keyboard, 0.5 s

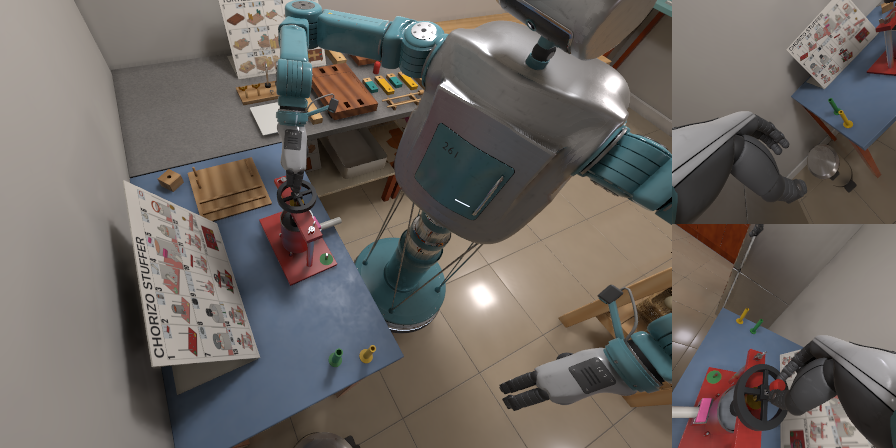R -35 564 481, 0 100 0, -3 0 -100, 5, tips 15 33 124, 16 61 125, 6 45 62. L 365 539 66, 0 100 0, 94 0 35, 52, tips 15 -13 124, 21 -80 125, 4 -80 125. Base. Camera 840, 8 83 55, 99 -10 0

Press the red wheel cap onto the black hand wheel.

R> f6 w1 x5 L> x1
